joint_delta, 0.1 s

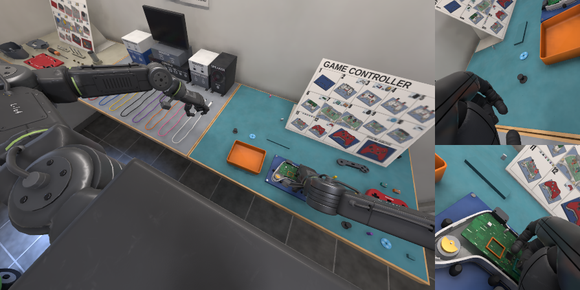R joints 76 50 -114 133 20 -75 101, 403 -140 26, 0 1 -100, 100 1 0, 28, tips 13 11 91, 13 67 92, 5 36 62, -8 34 55, -18 33 50. L joints 97 85 -111 118 99 -43 -25, 432 300 123, 0 0 -100, -64 77 0, 12, tips 14 -22 90, 14 -57 92, 6 -37 63, -9 -34 56, -18 -33 50. Torso joints 759. Base. Head 29 59. Camera 113 34 564, 45 25 -86, 48 -88 0

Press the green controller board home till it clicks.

R490494495490488500503499t500500499i500500500m500500500r500500499l500500499 L500500500500500500500501t500501500i500500500m500500500r500500500l500500500 B500500500
